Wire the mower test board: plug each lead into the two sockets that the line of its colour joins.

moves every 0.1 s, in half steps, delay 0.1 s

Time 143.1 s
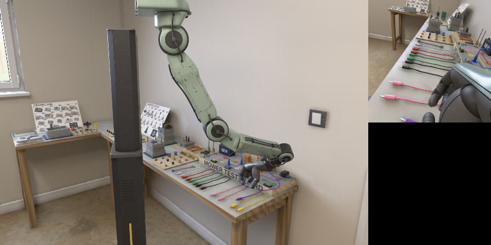C514 R574655550462591482458500591004t522539629i524573631m508552589r486548580e534574529

R500534500e498538501
R500540500e497546499
R501536502e497542499
R500524500e498528501
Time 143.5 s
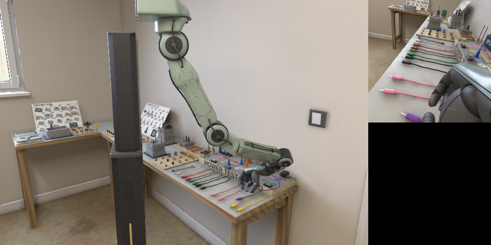C514 R574663550462591482458500591004t522539629i524573631m508552589r486548580e533583529

hold
R500500500
hold
hold
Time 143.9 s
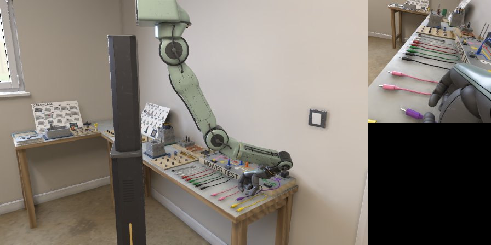C514 R574665550462591482458500591004t522539629i524573631m508552589r486548580e533584529

R500512500
R501524497500498500500
R501526497
R500524500
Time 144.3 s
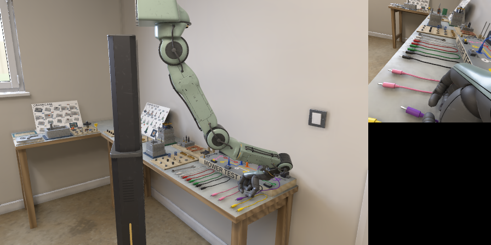C514 R574668550462591482457500590004t522539629i524573631m508552589r486548580e536583529

R500522500
R500518500
hold
hold
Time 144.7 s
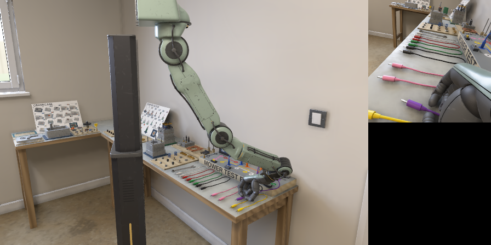C514 R574672550462591482457500590004t523540628i524573630m508552589r486548580e538582529

Ri500499500
Rt499503500i500495500
hold
Rt499504500i501495500
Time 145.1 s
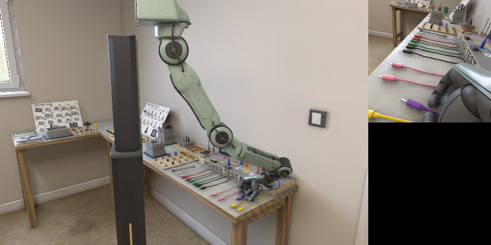C514 R574672550462591482457500590000t523541628i524569630m508552589r486548580e538582529

R498504501i501495500
hold
Rt499503500i500496500
R498502501t499503501i500496500
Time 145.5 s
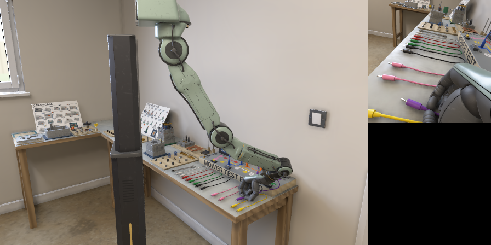C514 R574672550462591482457500590000t523543628i525564630m508552589r486548580e538582529

R498490501t499504501i501496500
R497476502t499504500i501495499
R498466501t499505499
R500468500t499502498i500498498
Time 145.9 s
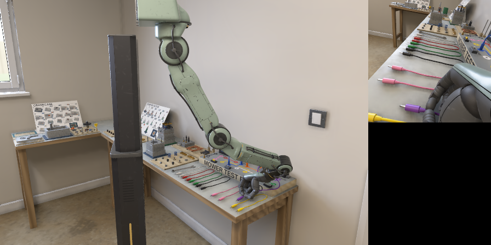C514 R574667550462591482457500590000t523545630i525563632m508552589r486548580e535584529

R499482498t500506497i501495496m500500498r500500498
Rt501509495i502491494m500499496r500500496
Rt501510495i502490494
Rt500508496i501492495m500500496r500500496
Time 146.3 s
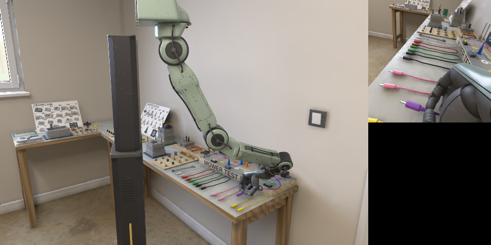C514 R574665550462591482457500590000t524546629i527562631m508552586r486548576e534584529

Rt499506497i499494496m500500496r500500497
Rt499505498i499495497m500500496r500500497
Rm500500496r500501497
Rm500500496r500501497
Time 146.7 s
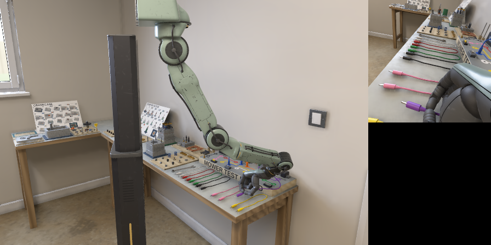C514 R574665550462591482457500590000t523546629i526563631m508552581r486549572e534584529

Rr500501497
Rm500501498
Rr500501498
Rm500502499r500502499
Rm500501499
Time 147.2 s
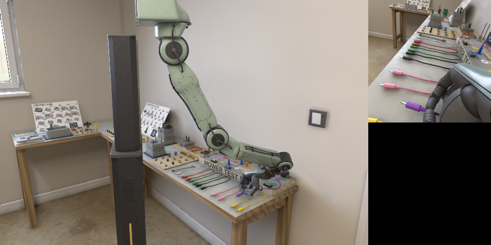C514 R574665550462591482457500590000t523546629i526563631m508553578r486551569e534584529

hold
R501496502502500499500t500506497i501494497
R505482504504500491500t500509495i501491494m500500501r500499500
R511464507507502481500t501513493i502488492
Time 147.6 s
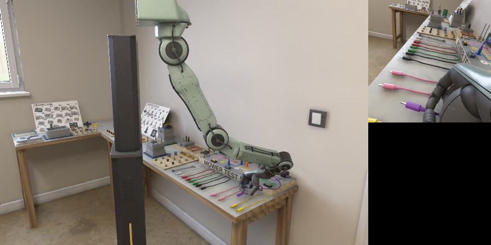C514 R575663550465592483457500590000t523546629i525562631m508554577r486551569e532585529

R520450514511502472500t501514492i503487491m500500499r500500499
R531444521512502467500t502516491i504485490
R544444530514504461500t502518489i504482488
R558446537516504457500t503521487i505480486
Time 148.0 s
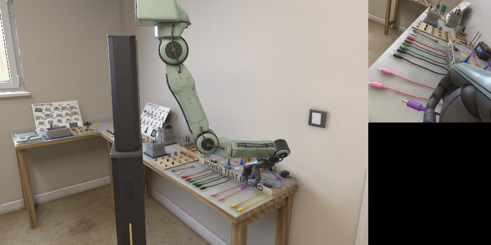C514 R583652555489599492459503591000t523546629i525562631m508554576r486551568e521589528

R566452544518504456500t503523485i505479484
R570456546517504455500t503525483i505477482
R571462548517504455500
R573464547519504454500
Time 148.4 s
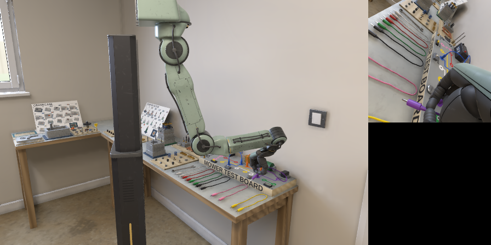C514 R599642566522597504463504593000t523547629i525562631m508554576r486551568e518590528

R573472547518504452500
R573480547518504452500
R569494544520502453500
R565506542521502454500
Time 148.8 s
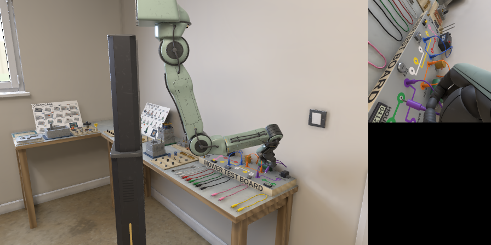C514 R617637576554583516467504594000t523547629i526562631m508554576r486551568e515591529

R558518537521504454500
R548530532520504453500
R532536522516504460500
R518534510510506470500
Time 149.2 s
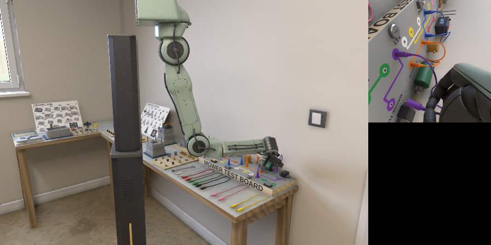C514 R629641584577559524470501595000t523547629i526562631m508554576r486551568e512592529

R509524504507504481500
hold
R499504498t503523485i505478483m500501499r500501499
Rt502520488i504481486m500501498r500501498
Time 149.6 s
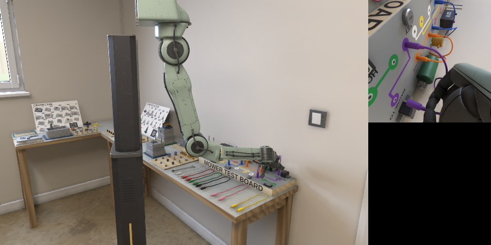C514 R630644585582551525471500596000t523547629i525562631m508554576r486552568e511592529

Rt502516491i503485489m500501497r500501498
Rt501512493i502488492m500500498
Rm500500501
Ri502487492r500500501
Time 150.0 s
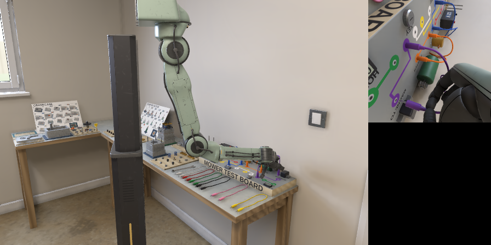C514 R630644584582551525471500596000t523546629i527563631m508555574r486552566e511592529

hold
hold
hold
hold
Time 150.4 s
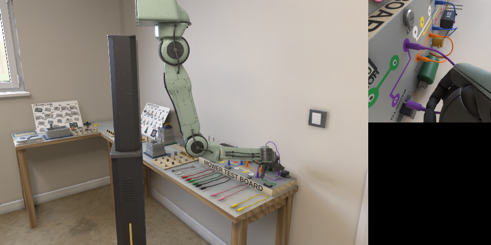C514 R630644584582551525471500596000t522546629i525563632m508555575r486553567e511592529

hold
hold
R503504501
R504506500
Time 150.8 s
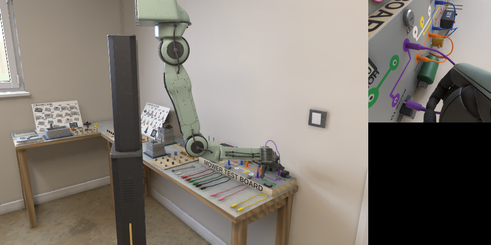C514 R630644584582551524471500596000t522546629i525563632m508555575r486553567e512592529

R503506501
R500508500t502513493i503486491
R500508500t502514493
R500508500t502514492i503486490
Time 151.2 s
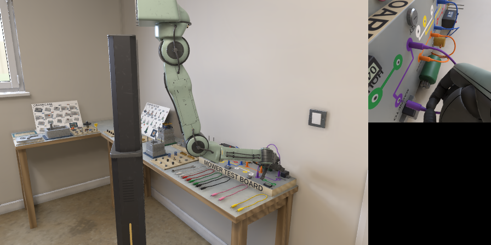C514 R630646585582551524471500596000t523546629i525563632m508555575r486553567e512592529

R500508500i503485490
R500510500t502513493i503487491r500499500
Rt501512494
Ri503487492
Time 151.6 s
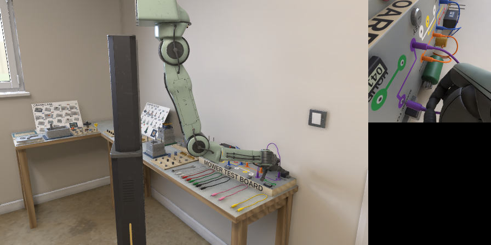C514 R630648585582551525471500596000t522546629i525563632m508555575r486552567e513592529

Rt502515492i503485490
Rt502517490i504483488m500499501
Rt503521487i505480485
R498504501t503523486i505478483
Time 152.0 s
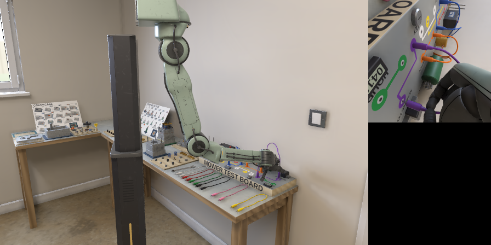C514 R630648584582551525471500596000t522547629i525563631m508554576r486552567e513592529

R496506500t504525484i506476481
R496516500
R499526498
R502530496
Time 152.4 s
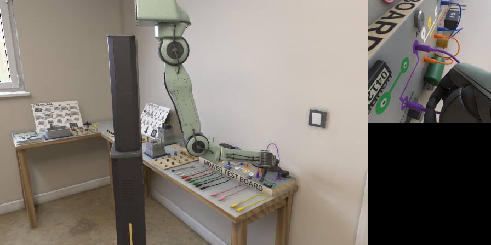C514 R630649584582551525471500596000t522547628i525563631m508554576r486552567e513592529

R500536496
R498528497
R496526498t504523485i506476482
R497520499t504521487i505478484r500500501
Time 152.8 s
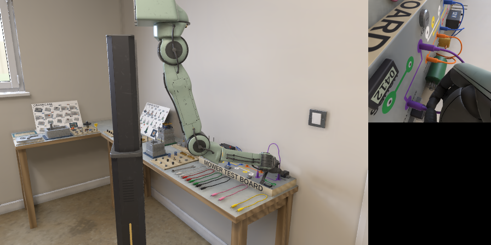C514 R630651584583551525472500596000t522548628i525563631m508554576r486552567e514591529

R497510502t503518490i504481487m500500501
R497502502t503516491i504483489m500500502r500499502
R497496502t502514492i503485490m500500502r500499502
R498496501m500500502r500499502
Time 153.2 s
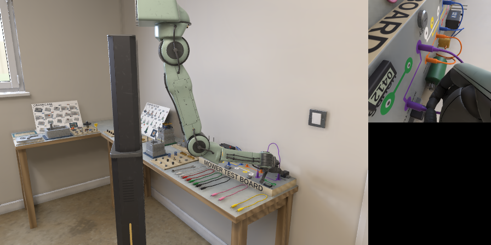C514 R630650584582552524471500596000t522547628i525563631m508554578r486551569e513592529

Rt503515491i504484489r500500502
R500498500i503483489r500500501
Rt502512493i503486491m500500499r500501499
Rt502512494i503487492m500500498r500501498
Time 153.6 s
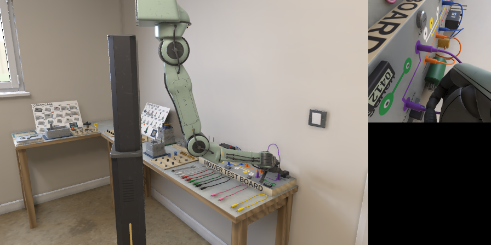C514 R630650585582552524471500596000t522547628i525563632m508554579r486551570e513592529

Rr500501498
Rm500500498
R500498500r500500499
hold
Rt502513493i503486491
Rt503516491i504484489
R500498500t503518489i504482486
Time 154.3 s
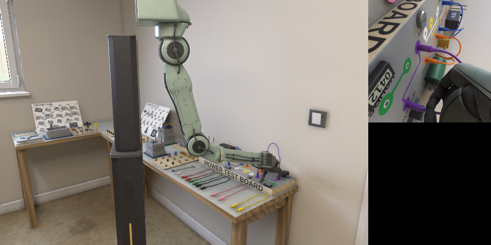C514 R630650585582551525471500596000t522547629i525563632m508554576r486552568e513592529

Rt503516490i504484488m500500501r500500501
R497498499t502507495i502494494m500499506r500498505
R495498499t500496499i499506498m499499511r500497508
R493498497t500493500i498510499m499500507r500499507
R488496496t500492501i498510500m500500507r500499507
R477496493t500495501i499506501m500500503
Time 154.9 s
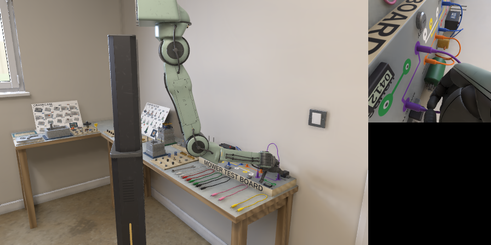C514 R629649584582551525471500596000t522542628i524570630m508553585r486549576e511592529

R477482493499500503500m500500503
R486460497496496509500m500500502
R488436500491494520500
R481420500486492527500i500499500
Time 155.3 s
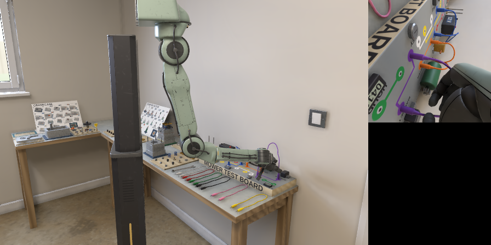C514 R624643583579556525470500595005t522539629i524574631m508552589r487548579e508593528

R466416497485492533500
R435430497482492539500
R407452501478492541500
R391480505478492541500
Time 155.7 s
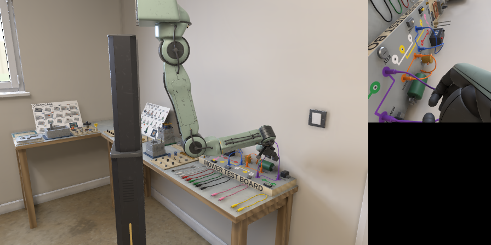C514 R609627583558579519463505593005t522539629i524573631m508552590r486548579e509593529

R388504508478492541500
R386522509480492540500
R387532510481492538500
R389538514482492536500
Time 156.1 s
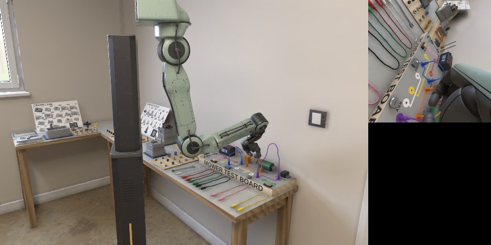C514 R587630584535593510457507590005t522539629i524573631m508552590r486548579e503594530

R387542515483492538500
R390546515482492536500
R391548517482492536500
R393550516482492536500
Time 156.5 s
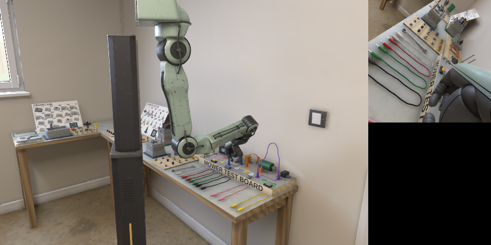C514 R561640586509600498450507587005t522539629i524573631m508552590r486548579e498594530

R395554517482492536500
R397558518483494538500
R398560517483494538500
R409564516482492536500
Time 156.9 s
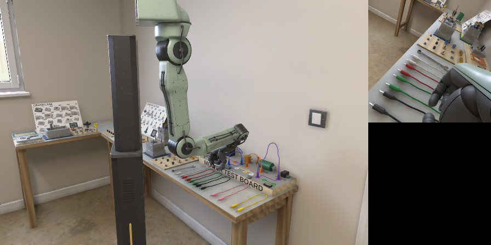C514 R537652589483597484444504583005t522539629i524573631m508552590r486548579e496594530

R425562515486494532500
R448550511490496525500
R468534505493498516500
R485518502
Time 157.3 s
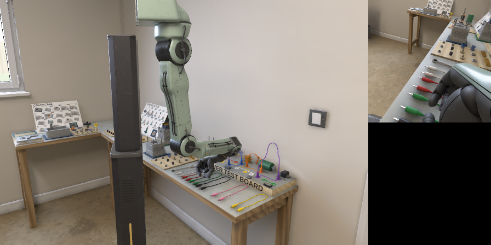C514 R522663592464589472440501580005t522539629i524573631m508552590r486548579e499594534

R496506500501500502500
hold
hold
hold
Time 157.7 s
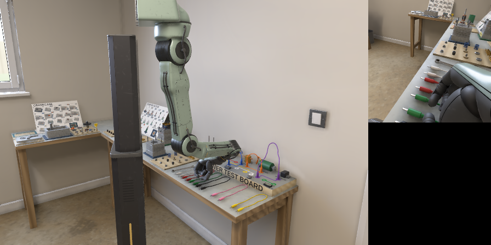C514 R521665592463588472440500580005t522539629i524573631m508552590r486548579e500594534

hold
hold
R500502500
hold
hold
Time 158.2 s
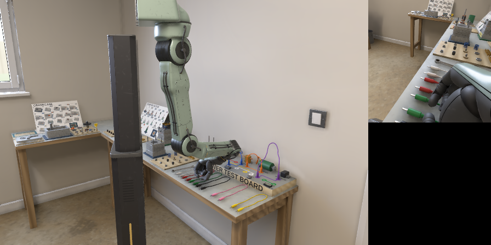C514 R521665592462588472440500580005t522539629i524573631m508552590r486548579e500594534

R499516503
R499532503
R499534503
R500526500
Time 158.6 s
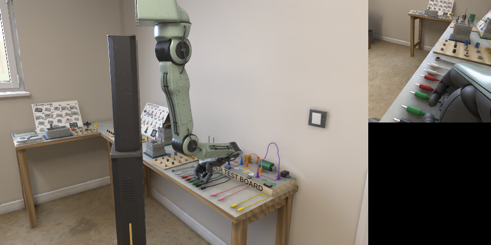C514 R521670592462588472440500580005t522539629i524573631m508552590r486548579e501593536

R500514500
Rt500501500
R499504498
hold
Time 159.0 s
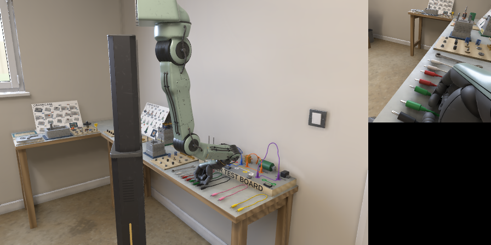C514 R521672592463588472440500580004t523539628i524573631m508552590r486548579e502593536

Rt499500501
hold
Rt499501501i500498500
Rt499504500i500495500
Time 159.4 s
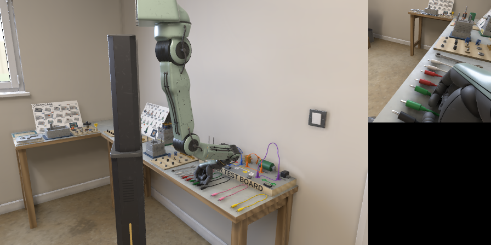C514 R521672592463588472440500580004t523540628i524573631m508552590r486548579e502593536

R500502500
Ri501495500
R498504501t500503500i501495500
Ri501495500
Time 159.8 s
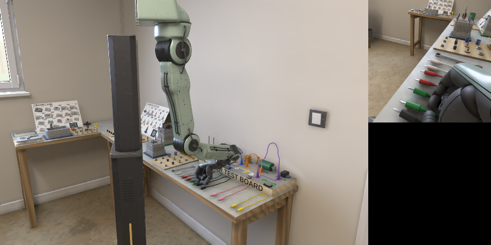C514 R521672592463588472440500580000t523543628i525568631m508552590r486548579e502593536

R499502498t499503501i500495500
Rt499503500i500495499
Rt499504500i500495499
R499490498t499504500i501495498
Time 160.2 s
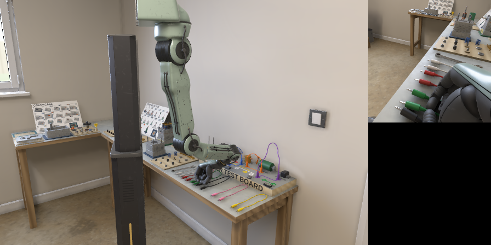C514 R521672592463588472440500580000t523545629i525563631m508552590r486548579e502593536

R499474498t499500500i500499499
R498468501t500504497i501495496m500500498r500500499
R498470501t501508496i502491495m500499496r500500496
R500480500t501510495i502490494
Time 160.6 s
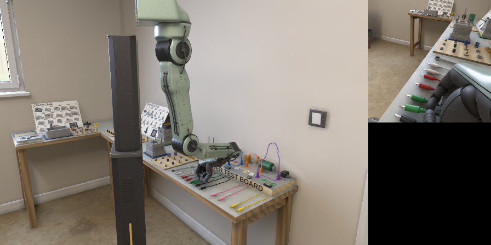C514 R521666592463589472440500580000t522545629i525563631m508552589r486548579e500594535

Rm500500496r500500496
Rm500500496r500500497
Rm500500496r500500497
R502496499t501512494i502488493m500500496r500501497
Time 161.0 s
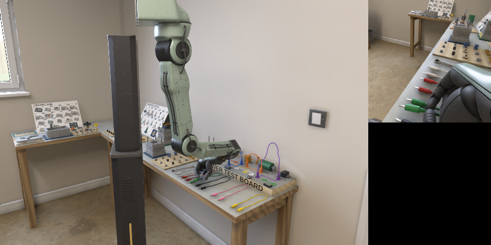C514 R521665592463588472440500580000t523545629i525562631m508552583r487549574e500594535

R509478492505502492500t502519489i504482487m500500496r500501497
R519460486508504483500t504525484i505477482r500501497
R536446474513506476500t503525483i504476481m500501497r500501497
R553438463515506470500r500501498
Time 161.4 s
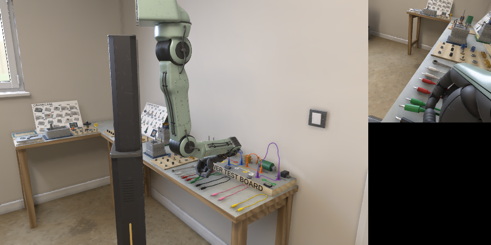C514 R524659590470593477442501581000t523546629i525562631m508552579r486550570e494594529

R571440455517506466500m500501498r500501498
R585448448518508464500m500501498r500501499
R597456443518508461500
R601464443518508461500
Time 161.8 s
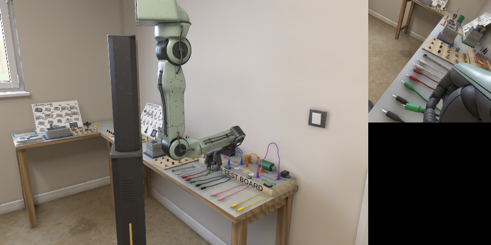C514 R542646580495600492448504585000t523547629i525562631m508554576r486551568e487595525

R604470444517508462500
R607474444516508460500
R609480448516508460500
R609484452517510462500
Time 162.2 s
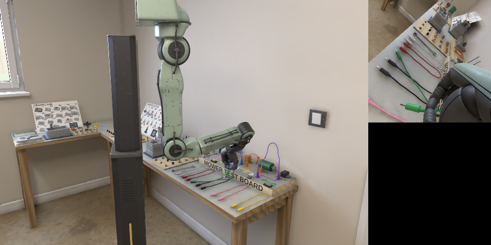C514 R566640569523597506455505589000t523547629i525562631m508554575r486551568e488595525

R612490457518510461500
R615496463517508459500
R619502477518510456500
R619510491520510455500t504525483
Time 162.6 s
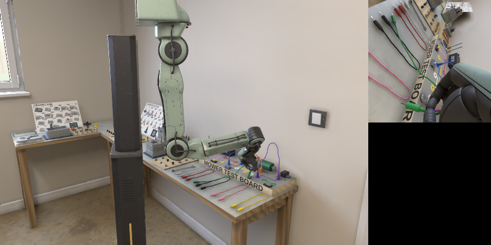C514 R592637561550585517462504593000t523546629i525562631m508554575r486551568e494595525

R609520513519510458500
R591532538517510459500
R565532545514508466500
R536526539510506475500
